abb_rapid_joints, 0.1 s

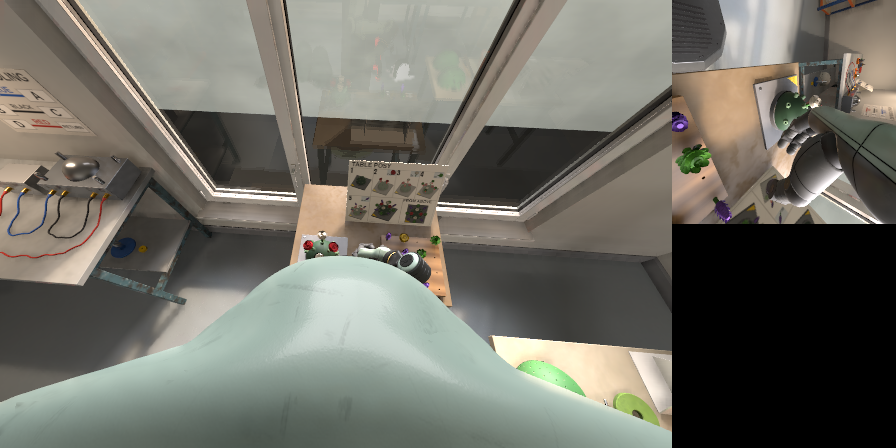R joints 42 -11 118 43 -99 -152, 438 -117 146, 73 -13 -68, -14 93 -33, 54, tips 20 20 148, 31 93 150, 8 93 150, -13 48 80. Torso joints 764. Base. Camera 96 4 943, 49 3 -87, 6 -100 0
MoveAbsJ [41.5,-11.0,118.4,43.0,-99.0,-151.6], vmax, fine, tool0;
g_MoveTo 53.9;
Set_thumb [19.5,19.6,148.3];
Set_index [31.1,92.6,150.1];
Set_middle [8.4,92.6,149.7];
Set_ring [-13.5,48.2,79.8];
Set_torso [764.0];
Set_base [0.0,0.0,0.0];

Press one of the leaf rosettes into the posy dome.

MoveAbsJ [46.1,-7.9,113.1,44.5,-95.2,-149.1], vmax, fine, tool0;
g_MoveTo 54.3;
Set_thumb [19.9,20.2,148.2];
Set_index [31.1,92.7,149.3];
Set_middle [8.5,92.5,149.7];
Set_ring [-13.5,48.0,79.2];
